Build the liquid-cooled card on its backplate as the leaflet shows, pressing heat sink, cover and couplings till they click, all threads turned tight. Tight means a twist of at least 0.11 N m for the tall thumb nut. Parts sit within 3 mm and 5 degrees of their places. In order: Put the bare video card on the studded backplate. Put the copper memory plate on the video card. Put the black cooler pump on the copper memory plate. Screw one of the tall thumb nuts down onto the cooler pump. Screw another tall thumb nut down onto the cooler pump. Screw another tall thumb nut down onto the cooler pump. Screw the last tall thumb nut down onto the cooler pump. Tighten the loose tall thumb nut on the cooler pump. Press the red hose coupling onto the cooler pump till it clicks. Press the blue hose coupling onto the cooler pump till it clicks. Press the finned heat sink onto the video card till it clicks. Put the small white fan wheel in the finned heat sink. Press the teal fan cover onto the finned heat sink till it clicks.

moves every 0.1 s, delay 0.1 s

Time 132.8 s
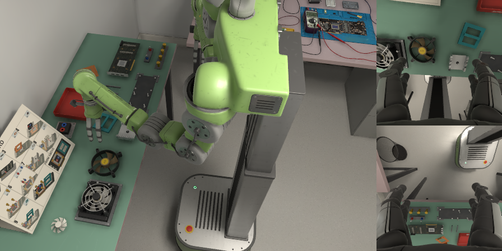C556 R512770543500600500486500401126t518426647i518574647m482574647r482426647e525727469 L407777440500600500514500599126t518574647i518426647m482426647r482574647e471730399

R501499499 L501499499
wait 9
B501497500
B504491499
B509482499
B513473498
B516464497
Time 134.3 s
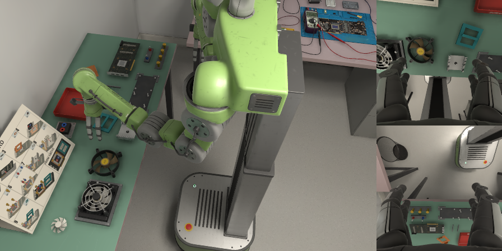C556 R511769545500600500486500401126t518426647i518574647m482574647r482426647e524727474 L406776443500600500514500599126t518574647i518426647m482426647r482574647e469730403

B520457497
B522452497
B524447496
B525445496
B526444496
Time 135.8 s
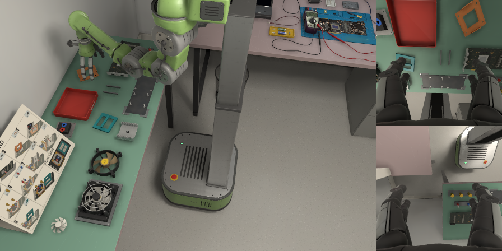C556 R494770623500600499482500402126t518426647i518574647m482574647r482426647e505727548 L386777525500600499518501598126t518574647i518426647m482426647r482574647e448730480

hold
hold
hold
hold
hold
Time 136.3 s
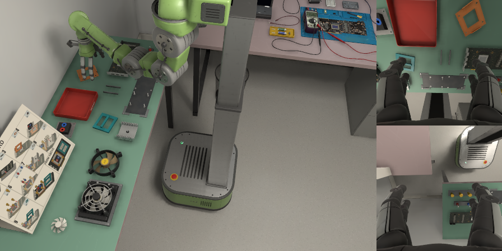C556 R494769622500600500482500402126t518426647i518574647m482574647r482426647e505727549 L386777524500600500518500598126t518574647i518426647m482426647r482574647e448730481

hold
L501499498
hold
R500499498 L501499497
R491502500500496500500 L503500488500497500500
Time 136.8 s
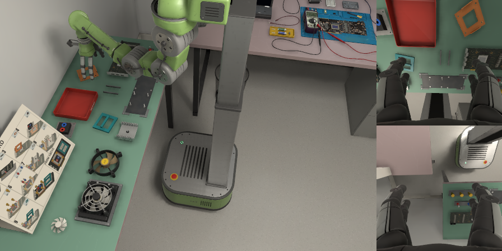C556 R494770623500600500482500402126t518426647i518574647m482574647r482426647e505727549 L386777525500600500518500598126t518574647i518426647m482426647r482574647e448730481

R479506501500492500500 L505501476500493500500
R466510502500487500500 L508502460500489500500
R456513502500482500500 L509502447500486500500
R450513502501480501500 L510502441500485500500
R449513502501480501500 L510502441500484499500
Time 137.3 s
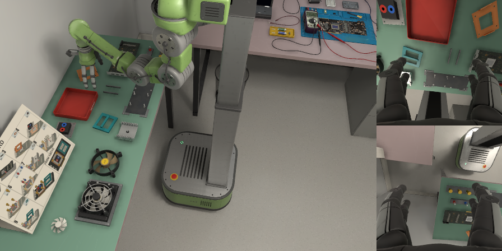C556 R480774624501600499502499400126t518426647i518574647m482574647r482426647e504730553 L389777509500600500502500600126t518574647i518426647m482426647r482574647e454734472

R449515502500480501500 L510503441499484499500
R449515501500479501500 L510503442499484500500
R450516498501479501500 L510503442499484500500
R451516495501478502500 L510503441499484499500
R452517492501478502500 L511503441499484499500
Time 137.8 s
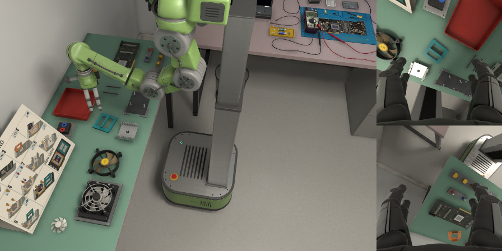C556 R454782625501600499536499407126t518426647i518574647m482574647r482426647e495733563 L393779480499600501475499597126t518574647i518426647m482426647r482574647e466738458

R453517488501478501500 L511502441499484500500
R456519482500477501500 L511503441499484500500
R459520477500477501500 L510503441499485499500
R464520471500478502500 L510503441499485499500
R470520464500478502500 L510503441499484500500
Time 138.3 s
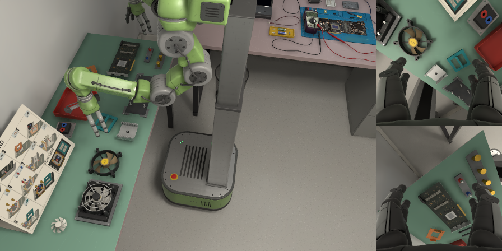C556 R428792618501600500571499430126t518426647i518574647m482574647r482426647e484736567 L399780448500600501447499585126t518574647i518426647m482426647r482574647e473739452

R476521458500478501500 L511503441499484500500
R480521455500480501500 L511502441499484500500
R482520454500481501500 L511503441499484500500
R483520455500481501500 L510503442499485500500
R487519466500485501500 L508502453499487500500
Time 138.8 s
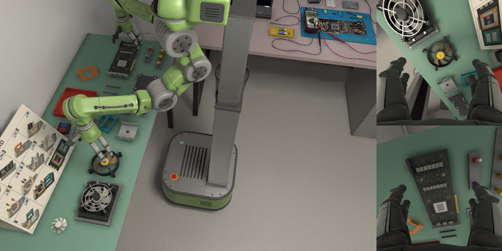C556 R412805594501600501594500467126t518426647i518574647m482574647r482426647e481739561 L404782413500600501423499563126t518574647i518426647m482426647r482574647e472739446

R492516480499491501500 L506501465499490500500
R497510492 L504500481
R501505499
L502499500
R502501501500500500500
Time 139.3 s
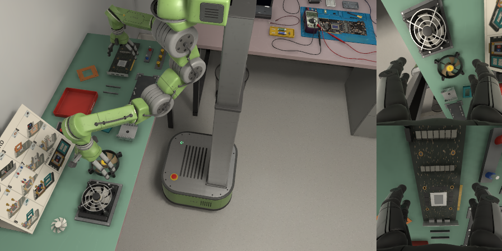C556 R408813584500600500598500482126t518426647i518574647m482574647r482426647e480741559 L407783397499600501414499552126t518574647i518426647m482426647r482574647e469738440

hold
hold
hold
hold
L501499501
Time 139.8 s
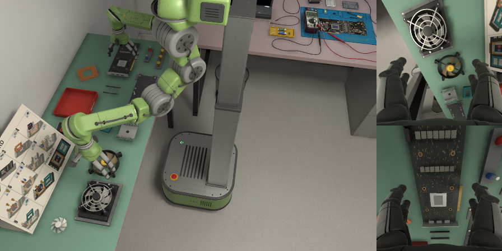C556 R408813584500600500598500482126t518426647i518574647m482574647r482426647e480741559 L407783397500600500414499552126t518574647i518426647m482426647r482574647e469738440

R502499501 L502498501
L502498501
hold
hold
R501508500
R500517501
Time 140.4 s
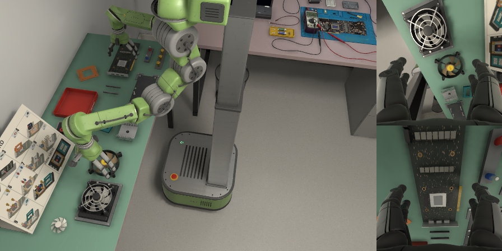C556 R408813584500600500598500482126t518426647i518574647m482574647r482426647e480741559 L407782398500600500414499552126t518574647i518426647m482426647r482574647e469738440

R500521501
R500520500
R501511500
R501503500
hold
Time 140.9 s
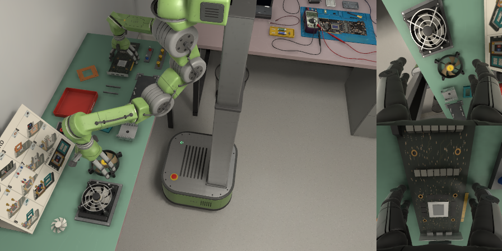C556 R408822584501600500598499482126t518426647i518574647m482574647r482426647e479743559 L407782398500600500414500552126t518574647i518426647m482426647r482574647e469738440

hold
Rt500503500i500497500m500497500r500503500
Rt500508500i500492500m500492500r500508500
Rt500512500i500488500m500488500r500512500
Rt500511500i500489500m500489500r500511500
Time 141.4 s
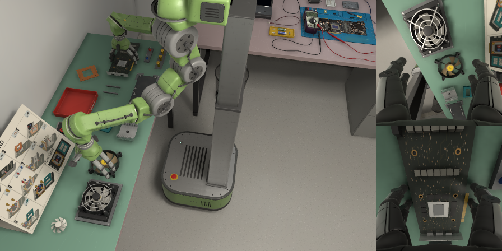C556 R408822584500600500598500482120t518432647i518568647m482568647r482432647e479743559 L407782398500600500414499552126t518574647i518426647m482426647r482574647e469738440

Ri500490500m500503500r500503500
Rt500500502i500496502m500490503r500506502
Rt500505503i500489503m500478504r500515503
Rt500510503i500481503m500470504r500522503
Rt500512502i500484502m500474503
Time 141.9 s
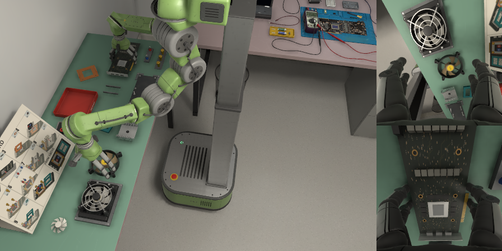C556 R408822584500600500598500482107t518436648i518558648m482566647r482436647e479743559 L407782398500600500414499552126t518574647i518426647m482426647r482574647e469738440

Rm500476503r500523503
hold
Ri500486501
hold
R501497500
R501487500
R502477498
R508472485e512493493 Le499501500
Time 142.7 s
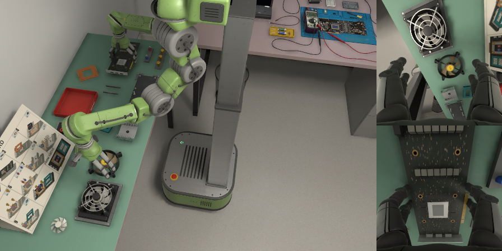C556 R408819584500600500598500482106t518436648i518558649m482565647r482436647e479743559 L407782398500600500414500552126t518574647i518426647m482426647r482574647e469738440

R515472470 L502499500500499500500
R521482457
R524494449500500500500
R525499447
R525500447 L500500501
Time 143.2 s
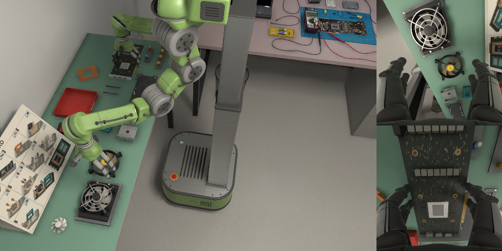C556 R417809564499600501598501482106t518436648i518558649m482565647r482436647e492742553 L407782397500600500414500551126t518574647i518426647m482426647r482574647e469739440

R525501447
R525500447
R526500446
R526501447
R523505453
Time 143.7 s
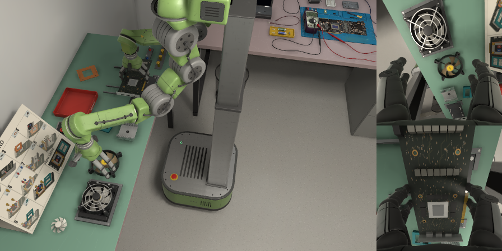C556 R431810534499600501598501482106t518436648i518558649m482565647r482436647e505743551 L407783398500600500414500551126t518574647i518426647m482426647r482574647e469739440

R519510462
R510514478
R504516493
R501511499
R501504500
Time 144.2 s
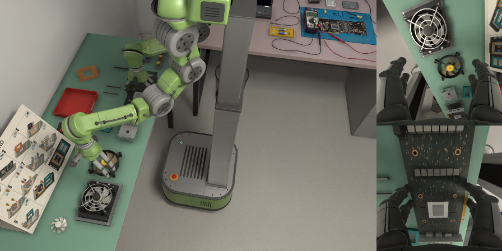C556 R437816520500600501598500482106t518436648i518558649m482565647r482436647e507745551 L407783398500600500414500551126t518574647i518426647m482426647r482574647e469739440

R501501501i500487501m500475503r500524503
R501500501
R501500500
hold
hold
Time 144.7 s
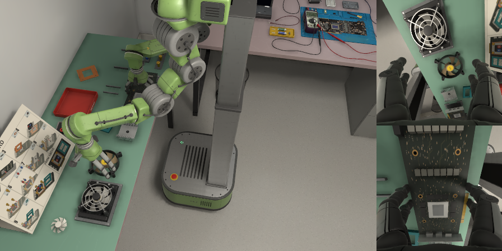C556 R437817520500600500598500482106t518436648i518558649m482565647r482436647e507745551 L407783398500600500414500551126t518574647i518426647m482426647r482574647e469739440

hold
R502499501501499500500
R503499502502499500500
R502499501502499500500
R501499501
R501500501
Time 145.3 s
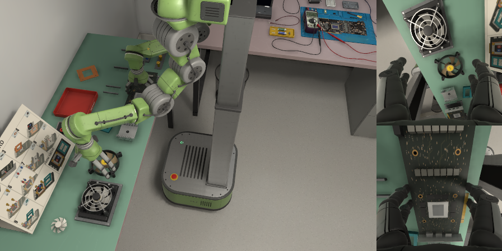C556 R437817521500600502599500483106t518436648i518558649m482565647r482436647e507745551 L407783398500600500414500551126t518574647i518426647m482426647r482574647e469739440

R501502501
R501503500
R501503500
R501504501
R501504501
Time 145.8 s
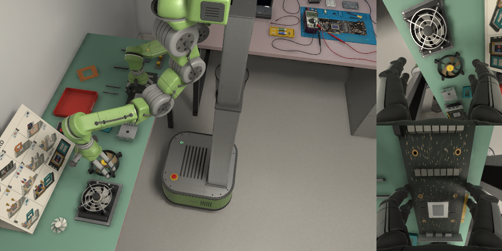C556 R437819521500600503599500483106t518436648i518558649m482565647r482436647e506746551 L407783398500600500414500551126t518574647i518426647m482426647r482574647e469739440

R502503501
R502503500
R501504500
R501504501
R501502501
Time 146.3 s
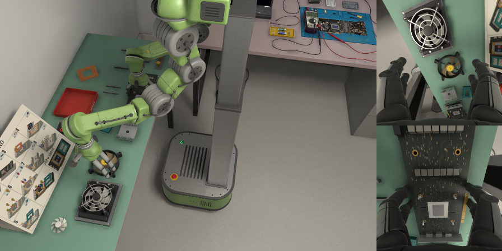C556 R437822521500600503599500483106t518436648i518558649m482565647r482436647e506746551 L407783398500600500414500551126t518574647i518426647m482426647r482574647e469739440

hold
hold
R501500500t500505501i500494500m500487502r500512502
Rt500501500i500501500m500500501r500500501
Rt500499500m500501500r500499500
R501499501t500498500i500501500m500501500r500499500
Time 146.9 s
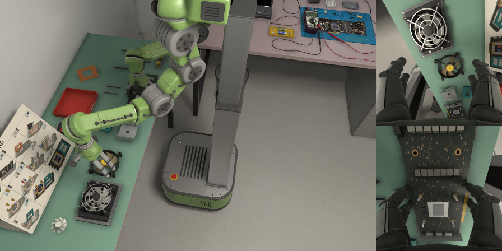C556 R437823521500600503599500484108t518435648i518559648m482567647r482435647e506746551 L407783398500600500414500551126t518574647i518426647m482426647r482574647e469739440

Rt500498500i500502501m500501500r500498500
Rt500498500i500503500m500502500r500498500
Rt500493500i500510500m500505500r500493500
Rt500494499i500510499m500505500
Ri500508499m500503500
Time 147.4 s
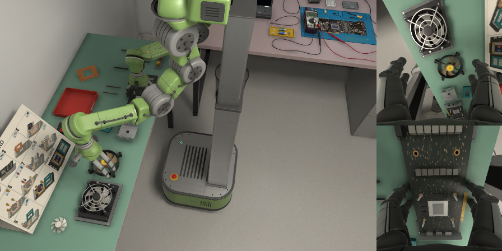C556 R437823521500600503599500483122t518429648i518567648m482572647r482429647e506746551 L407783398500600500414500551126t518574647i518426647m482426647r482574647e469739440

Rt500499499i500504499
hold
hold
Ri500501499
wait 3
R501487501 L502491499
R500473503 L502483499
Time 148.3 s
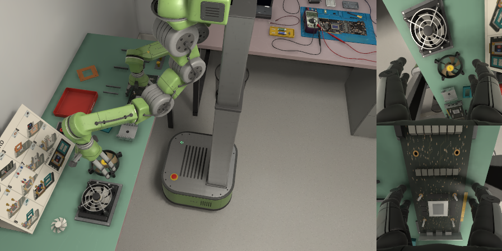C556 R437823521500600503599500483126t518427646i518573646m482574647r482427647e506746551 L407783398500600500414500551126t518574647i518426647m482426647r482574647e469739440

R498465512500505500500 L502480500
R495463523500512500500 L502481500
R491467534500518500500 L501488500
R488473542500522500500
R487477546500523500500
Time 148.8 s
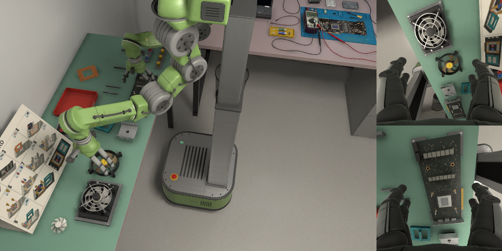C556 R434805530500600502595501468126t518427647i518573646m482574647r482427647e508743552 L407774397500600500414500551126t518574647i518426647m482426647r482574647e468734439

R487477546500524500500 L501499501
R487477546500524500500
R487477547500524500500
R487477547501524500500
R488477547501524500500
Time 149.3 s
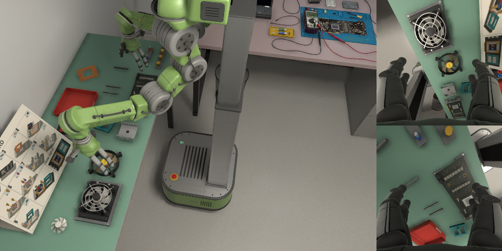C556 R427793555500600500571500430126t518427647i518573646m482574647r482427647e503740551 L407774397500600500414500551126t518574647i518426647m482426647r482574647e468734439

R487477547500524500500
R487477546500524500500
R487476546501524500500
R488477545501523500500
R491482536501518501500
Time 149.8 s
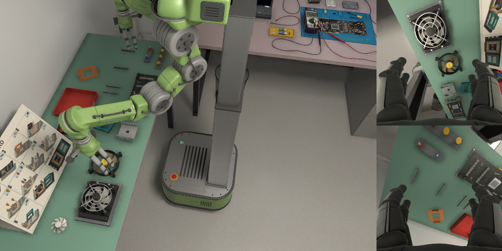C556 R419780580500600500533499405126t518427647i518573646m482574647r482427647e490735556 L407774397500600500414500551126t518574647i518426647m482426647r482574647e468734439

R494487525500513501500
R498493513500507500500
R500497504
R501499500501500500500
hold
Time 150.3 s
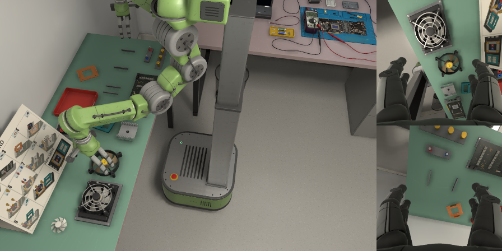C556 R416774592500600499512499401126t518427647i518573646m482574647r482427647e483732561 L407774397500600500414500551126t518574647i518426647m482426647r482574647e468734439

R501500500 L501500500
R501504500e501498499 L501504500
R501511500e501503500 L501510501e500507500
R501513500e500509500 L501512501e500511500
R501511500e500512500 L501511500e499512499
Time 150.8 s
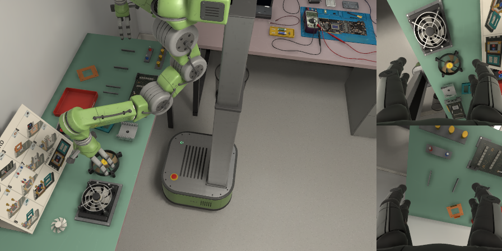C556 R416776592500600500512500401126t518427647i518573646m482574647r482427647e484732560 L407776397500600500414500551126t518574647i518426647m482426647r482574647e468736440

R501510500e499512501 L501510500e499511499
R501511500e499512501 L501511500e499512499
R501511500e499511501 L501511500e499512499
R501511500e500511501 L501511500e499511499
R501510501e499511501 L501510500e499510499
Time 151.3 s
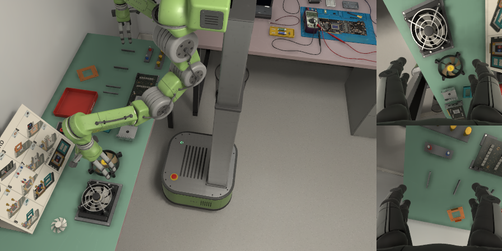C556 R416783592500600500512500401126t518427647i518573646m482574647r482427647e484739560 L407783397500600500414500551126t518574647i518426647m482426647r482574647e468742440

R501511501e499511501 L501510500e499511499
R501510500e500511500 L501510501e499511499
R502511500e500511500 L501510501e500511500
R501510500e500511501 L501510500e499510499
R501511500e499511501 L501511500e499511499
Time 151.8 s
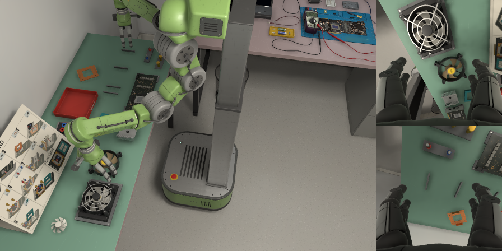C556 R416789592500600500512500401126t518427647i518573646m482574647r482427647e484745560 L407789397500600500414500551126t518574647i518426647m482426647r482574647e468749440

R501511500e499511501 L501511500e499511499
R501510500e499511501 L501509500e499511499
R501510500e499511501 L501510500e499511499
R501510500e499511501 L501510500e500511500
R501510500e500511501 L501510500e500511500
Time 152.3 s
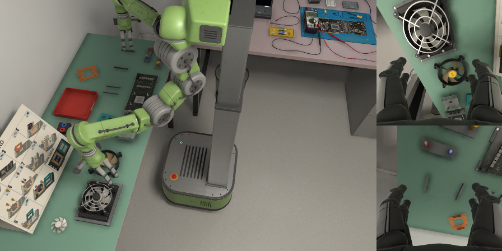C556 R416795592500600500512500401126t518427647i518573646m482574647r482427647e484751560 L407795397500600500414500551126t518574647i518426647m482426647r482574647e468755440

R501510501e499511501 L501510501e500511500
R501511501e499511501 L501510501e500511500
R501509500e499509501 L501508500e499510499
Re499506501 L501504500e499506499
Re499503501 Le499502499
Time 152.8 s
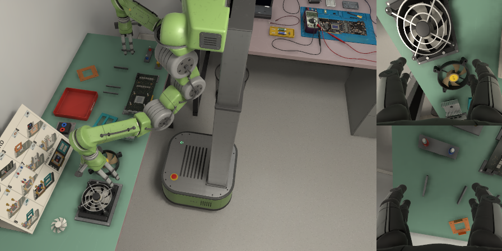C556 R416801592500600500512500401126t518427647i518573646m482574647r482427647e484757560 L407801397500600500414500551126t518574647i518426647m482426647r482574647e468761440

Re499501501 Le499501499
hold
hold
R493501495500492500500t500504500i500496500m500496500r500503499
R483503490500483500500t500505500i500495500m500495500r500504499
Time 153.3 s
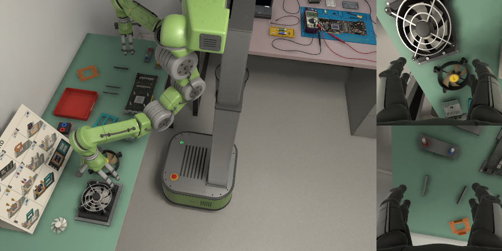C556 R416801592500600500512500401126t518427647i518573646m482574647r482427647e484758560 L407801397500600500414500551126t518574647i518426647m482426647r482574647e468761439

R473504485500473500500t500505500i500495500m500495500
R466505481500467500500t500504500i500496500m500496500r500504500
R463505479500464501500t500503501i500494502m500494502r500506502
R463505479500463501500t500499500i500499500m500499500r500502500
R464505479500463501500t500501501i500495501m500496501r500505501
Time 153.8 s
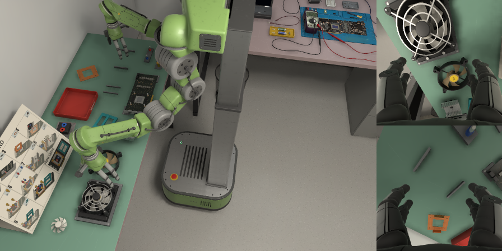C556 R400804583501600500560500420116t518434647i518566647m482566647r482433647e472756561 L407801397500600500414500551126t518574647i518426647m482426647r482574647e468761439

R464504479499463501500t500507502i500488502m500488502r500512502
R463504479499463501500t500502500i500499500m500499500r500502500
R463505479500463502500t500499499i500505499m500504499r500496499
R463505479500464502500i500508498m500508498
R463505479500464501500
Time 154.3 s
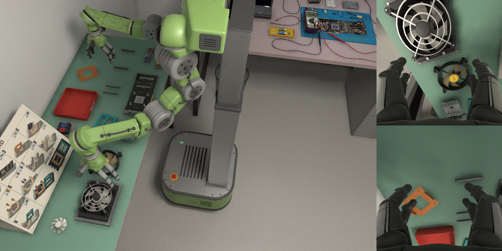C556 R380807571501600500598499478109t518436648i518561648m482561648r482439648e455749559 L407801397500600500414500551126t518574647i518426647m482426647r482574647e468761440

R464505479500464501500m500502499
R466506481499466501500
R476510487499476502500
R488513493500488502500
R497510498500495501500
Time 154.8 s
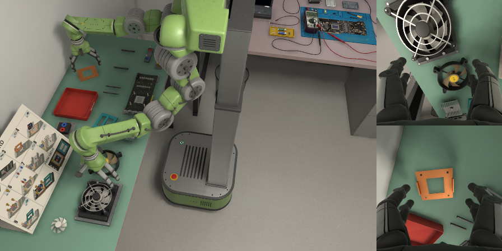C556 R361811561501600500592499538116t518434647i518566647m482566647r482434647e437739556 L407802397500600500414500551126t518574647i518426647m482426647r482574647e468761440

R501504501
hold
R502501501
hold
hold
